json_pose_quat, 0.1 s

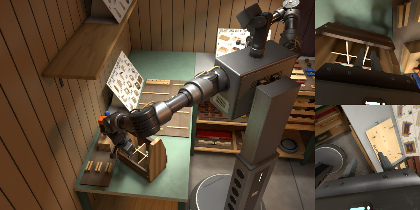R 430 -333 259, 33 -9 -94, 61 -74 29, 62. L 182 640 134, 11 -27 -96, 93 38 0, 20. Base. Camera -741 923 1264, 68 -34 -65, -47 -88 -3
{"right": {"position": [0.430, -0.333, 0.259], "rotation": [0.101, 0.921, 0.347, 0.143], "gripper": 0.062}, "left": {"position": [0.182, 0.640, 0.134], "rotation": [0.124, 0.553, 0.820, -0.083], "gripper": 0.020}, "base": [0.000, 0.000, 0.000]}

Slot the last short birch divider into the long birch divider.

{"left": {"position": [0.168, 0.666, 0.159], "rotation": [0.123, 0.553, 0.820, -0.084]}}
